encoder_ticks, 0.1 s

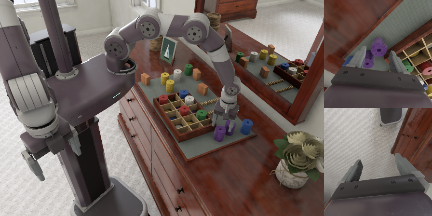R joints 16 -2 11 127 0 45 -16, 319 -262 361, 0 0 -100, 0 100 0, 94. L joints 27 54 23 72 0 31 76, 470 402 96, 0 0 -100, -97 -23 0, 66. Torso joints 949. Base. Camera 761 -384 877, -48 58 -65, 76 65 2
2231,2026,2169,3488,2048,2558,1865,94,2361,2664,2314,2864,2047,2396,2914,66,949,0,0,2048

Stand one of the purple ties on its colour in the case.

2231,2026,2169,3487,2048,2558,1865,94,2360,2693,2315,2845,2047,2385,2914,66,949,0,0,2048
